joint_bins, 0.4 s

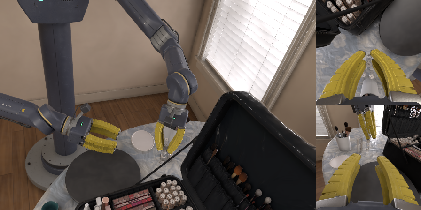R joints 34 21 -48 83 -105 27 -52, 698 22 871, 54 81 -24, 83 -55 0, 42. L joints 63 19 -57 57 -144 87 -42, 805 159 876, 26 -25 -93, -70 -71 -1, 12. Camera 1238 -258 1505, -63 50 -60, 52 84 16

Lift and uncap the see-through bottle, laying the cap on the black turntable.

128 128 128 128 128 128 128 96 128 127 115 171 122 144 150 0
